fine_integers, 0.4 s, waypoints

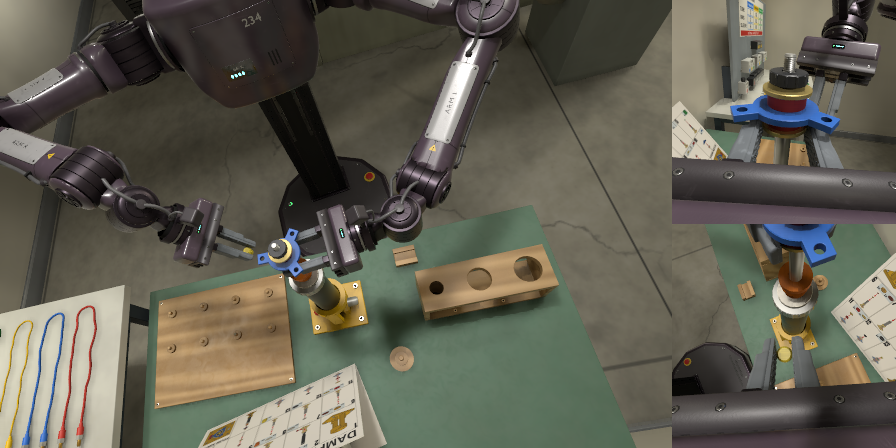R 495 -118 1101, 23 53 -82, 92 -39 0, 15. L 552 -35 1133, 0 -100 -3, -100 0 0, 40. Base. Camera 820 118 1745, -44 -8 -89, 25 94 -21
49490,-11787,110111,-22592,-15017,-7199,1506,55191,-3528,113286,12306,-12369,11896,3996,0,0,0

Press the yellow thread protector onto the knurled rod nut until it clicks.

52294,-10265,121776,-22348,-15271,-7097,43,55182,-3548,113298,12302,-12363,11900,3084,-5,15,0
